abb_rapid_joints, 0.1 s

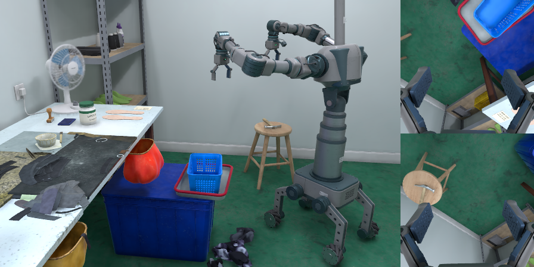R joints 119 8 -85 88 -70 98 -98, 450 54 1018, 0 0 -100, 0 100 0, 96. L joints 158 84 -131 103 99 -107 18, 400 510 976, 0 0 -100, 0 100 0, 96. Torso joints 235. Base. Camera -1057 1778 1374, 74 -57 -35, -61 -79 0
T_ROB_R: MoveAbsJ [119.3,8.2,-85.4,87.7,-69.7,98.0,-98.2], vmax, fine, tool0;
T_ROB_R: g_MoveTo 96.0;
T_ROB_L: MoveAbsJ [158.5,84.2,-131.2,102.5,99.2,-106.7,17.6], vmax, fine, tool0;
T_ROB_L: g_MoveTo 96.0;
Set_torso [235.3];
Set_base [0.0,0.0,0.0];

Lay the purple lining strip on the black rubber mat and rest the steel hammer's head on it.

T_ROB_R: MoveAbsJ [119.3,8.2,-85.4,87.8,-69.7,98.0,-98.1], vmax, fine, tool0;
T_ROB_L: MoveAbsJ [158.5,84.2,-131.2,102.5,99.1,-106.8,17.6], vmax, fine, tool0;
Set_base [45.3,-28.8,3.7];
